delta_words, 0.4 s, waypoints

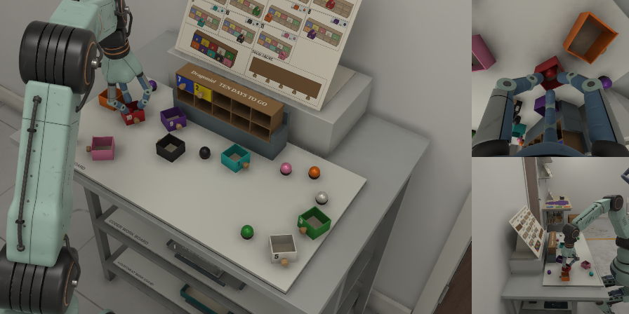R -228 871 1070, 10 99 2, 56 -7 83, 28, tips 0 -22 146, 19 10 147, -19 11 147. Base. Camera 1732, 2 70 72, 100 -3 0

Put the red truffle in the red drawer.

R left 1 up 7 ccw 1 close 9t500503500i496498500m505497500 B500500500
